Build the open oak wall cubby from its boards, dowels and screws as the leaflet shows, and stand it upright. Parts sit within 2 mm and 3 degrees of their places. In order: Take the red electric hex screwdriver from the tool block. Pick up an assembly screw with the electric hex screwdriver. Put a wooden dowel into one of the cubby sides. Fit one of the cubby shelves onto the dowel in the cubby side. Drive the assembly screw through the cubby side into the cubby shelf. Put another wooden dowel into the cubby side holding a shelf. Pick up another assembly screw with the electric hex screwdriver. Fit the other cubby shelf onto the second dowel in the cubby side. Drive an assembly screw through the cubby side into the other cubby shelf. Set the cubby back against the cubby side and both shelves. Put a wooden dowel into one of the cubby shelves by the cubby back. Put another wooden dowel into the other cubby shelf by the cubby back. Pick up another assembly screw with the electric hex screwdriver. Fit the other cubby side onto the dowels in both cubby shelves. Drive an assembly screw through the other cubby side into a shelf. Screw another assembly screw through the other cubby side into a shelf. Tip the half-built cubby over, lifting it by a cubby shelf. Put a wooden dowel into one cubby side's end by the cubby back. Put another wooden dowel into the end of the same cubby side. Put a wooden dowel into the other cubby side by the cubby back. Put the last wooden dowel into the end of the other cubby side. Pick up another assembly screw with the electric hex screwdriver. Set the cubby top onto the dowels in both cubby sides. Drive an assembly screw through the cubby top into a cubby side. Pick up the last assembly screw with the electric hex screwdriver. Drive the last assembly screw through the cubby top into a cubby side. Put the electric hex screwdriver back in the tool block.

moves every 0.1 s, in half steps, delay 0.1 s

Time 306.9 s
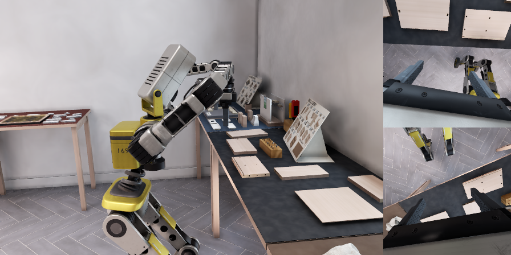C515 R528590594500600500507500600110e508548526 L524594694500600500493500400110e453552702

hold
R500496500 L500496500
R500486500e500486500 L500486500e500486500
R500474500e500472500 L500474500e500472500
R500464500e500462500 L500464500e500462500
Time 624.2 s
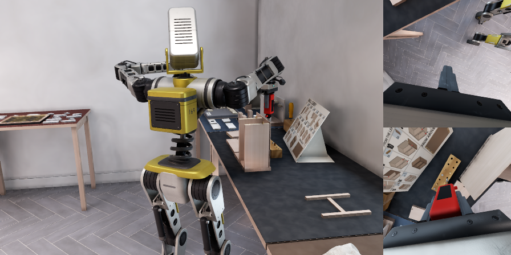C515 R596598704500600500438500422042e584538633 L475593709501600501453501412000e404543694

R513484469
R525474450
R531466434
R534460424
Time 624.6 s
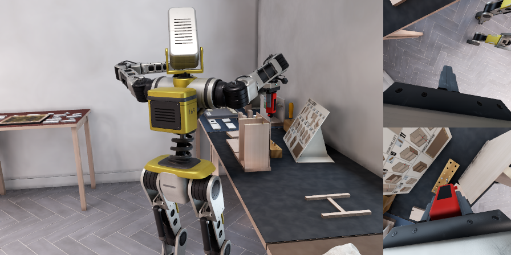C515 R599595698500600501438501422042e589534627 L475593709501600501453501412000e404543694

R536458418e546480419
R538458416e545492417
R538458419
R538456419
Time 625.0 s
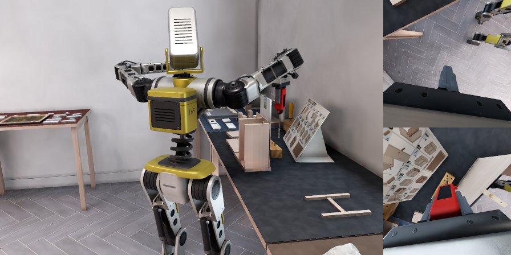C515 R607587681500600501438501422042e599529608 L475593709501600501453501412000e404543694

R539456418
R539458418
R538460419
R535460422
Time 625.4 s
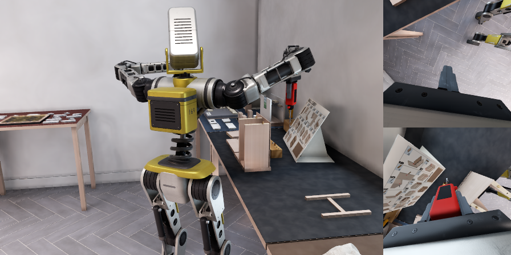C515 R616578662500600501438501422042e604528591 L475593709501600501453501412000e404543694

R532462430
R524472447
R517480465
R509488484
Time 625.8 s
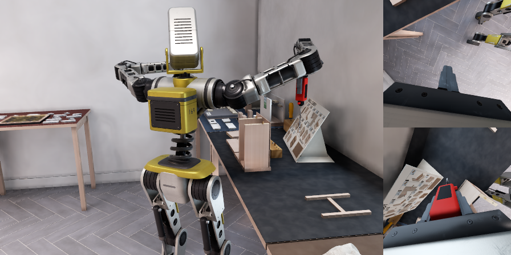C515 R623570647500600501438501422042e606530578 L475593708501600501453501412000e404543694

hold
hold
hold
hold
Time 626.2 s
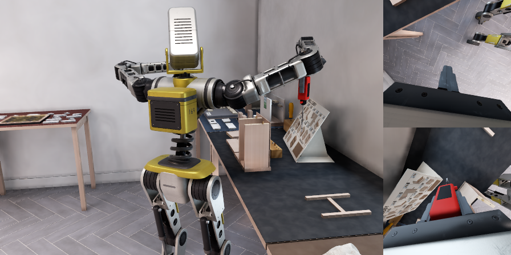C515 R624569645500600500438500422042e606530577 L475593709501600501453501412000e404543694

B498500504
B493500517
B486500535
R494496500 B480499550
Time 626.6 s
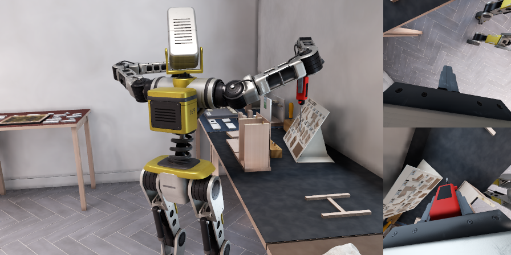C515 R621569649500600500440500420042e606530578 L470593707500600501456501410000e401543691

L494500498 B476498559
B474498562
B476499558
B480499549
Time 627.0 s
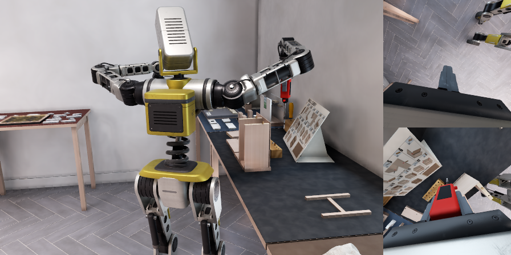C515 R604569663500600500456500410042e603530590 L445593692501600501473501404000e381543667

B486500535
L503500503 B493500517
R503500500 B504500507
L503500503 B517500510
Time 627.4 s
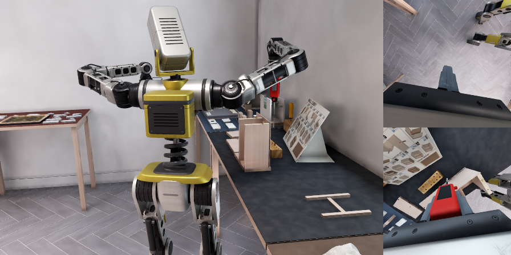C515 R595569668500600501464500407042e599530598 L434593684501600501482501402000e371543649

R502500504 B530500521
B541501532
L497502503 B551502540
R497498503 B557503545
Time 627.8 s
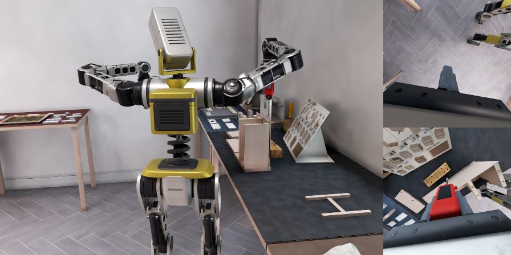C515 R591569691500600501471500404042e600530617 L429593695500600501489501401000e369543654

B560503547
B560502546
B556502543
L500500497 B548502538
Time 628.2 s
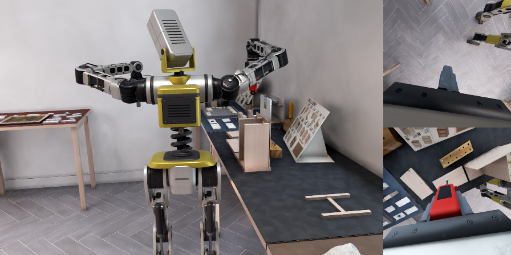C515 R576569733500600500485500401042e596530660 L416593714500600501503501400000e362543664

B538502531
B527501521
B513500511
R504496495 L504498498 B503500501
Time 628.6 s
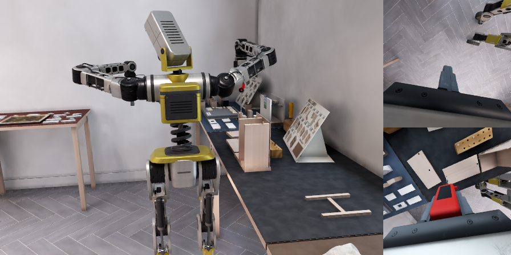C515 R564569757500600500494500400042e590530689 L406594724500600501512501401000e356543670

R504496493 L503496497 B499500492
B500500483
B502500476
R502498501 B503500469
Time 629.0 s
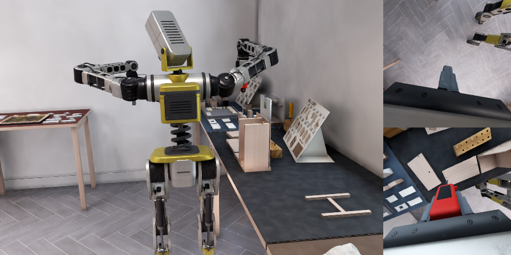C515 R569569753500600500490500400042e591530687 L409593726500600501509501400000e357543674

B503500462
L501500498 B503500455
R501498498 L503500500 B504500449
B504499443
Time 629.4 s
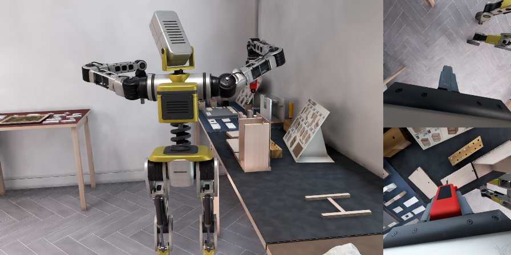C515 R583569742500600500478500403042e596530675 L422593735500600501496501400000e363543689

B504499438
B504500433
R500498497500502500500 B505500429
B505500425
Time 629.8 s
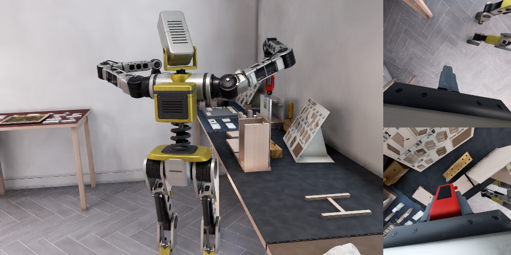C515 R603569721500600501459500409042e602530654 L443593746500600501476501403000e376543712

B505500422
B505499421
L500500500 B505499420
B505500419
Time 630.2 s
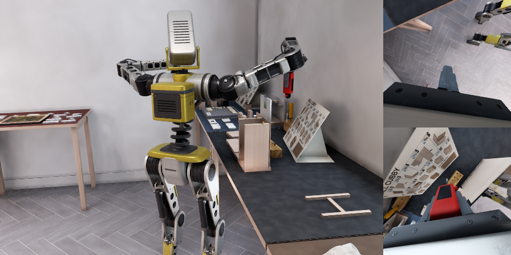C515 R621569691500600501438500422042e604530626 L471593754501600501454501411000e397543736

B505500419
B505500420
B505499422
B505499424
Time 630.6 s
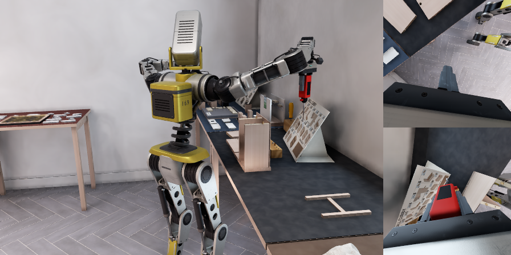C515 R630569656500600501420500440042e598530597 L502593754501600500433501426000e425543755

B505500427
B504500431
B504500436
B504500442
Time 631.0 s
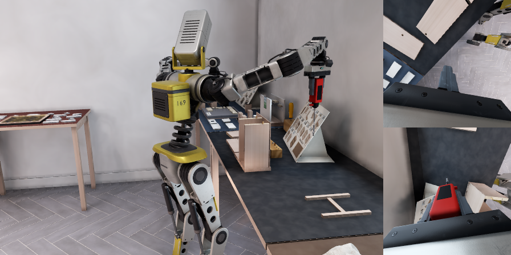C515 R632569624500600501409500459042e587530573 L528593748501600500418501442000e455543766

B504500447
R500496503 L499500502 B503500453
B502500459
B502500467
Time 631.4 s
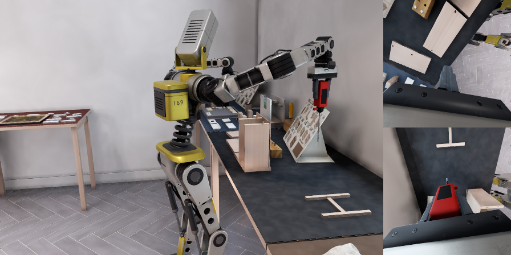C515 R628569602500600501403500474042e575530558 L545593740501600500410501456000e477543770

R499498502 L497500500 B502500474
B501500482
L499500502 B501500489
R499496502500498500500
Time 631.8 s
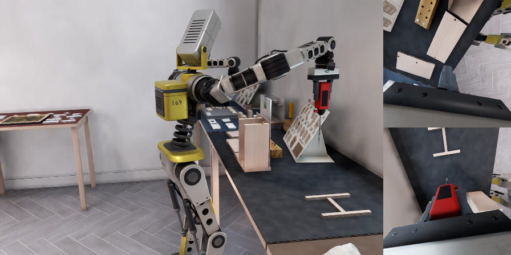C515 R626569591500600501402500481042e568530551 L552593736501600500407501463000e488543771

R500498503 L499500502
hold
hold
hold
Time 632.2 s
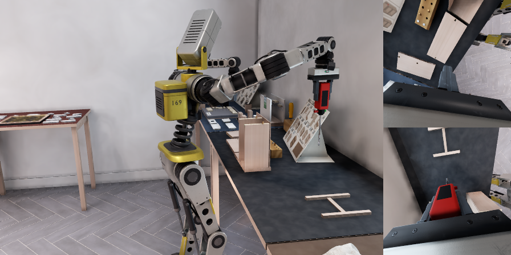C515 R626569592500600501402500480042e568530550 L553593736501600500407501463000e489543771

L505512512503502500500
L513528527504502501500
L523546544507502504500
L533560557512504505500
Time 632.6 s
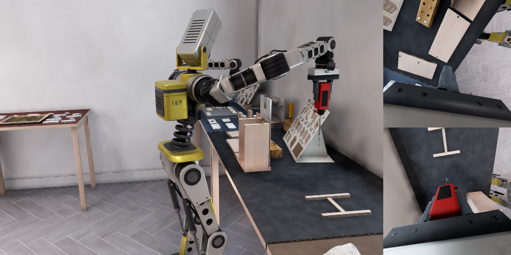C515 R625569591500600501402500480042e568530550 L555597740500600503407501464000e490544771

L536568565513506503500
L536572568514508502500
L538572570514506502500e532518493
L538572570515506505540e538516490
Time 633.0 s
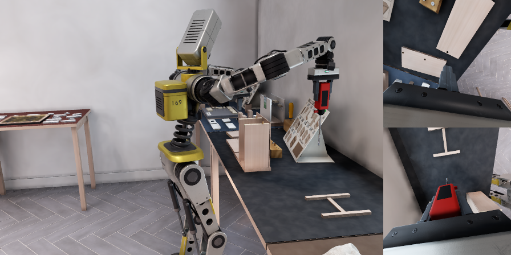C515 R625569591500600501402500480042e568530550 L563613754498599512405502468000e495549770

L539572571515506505540
L539572571515506505540
L538572570513506503531
L539570568513506503500
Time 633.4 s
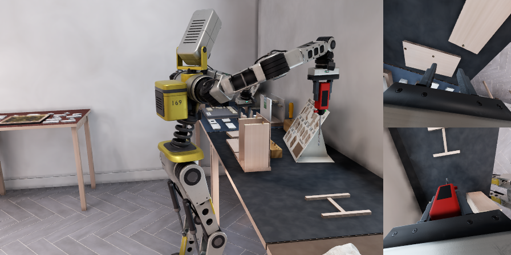C515 R626569591500600501402500480042e568530550 L571629770494597523404501473064e505554767

L538568567513506503500
L534564561513506503500
L528548548511504502500
L521532531507504501500
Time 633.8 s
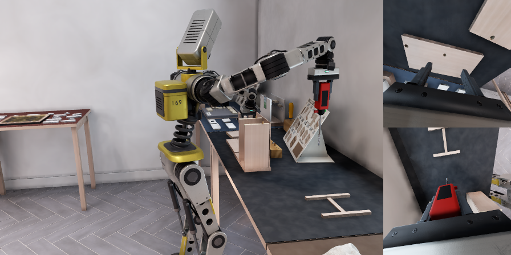C515 R626569591500600501402500480042e568530550 L579643784492594532403500477070e515563762

L511516515
hold
hold
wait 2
L500512503
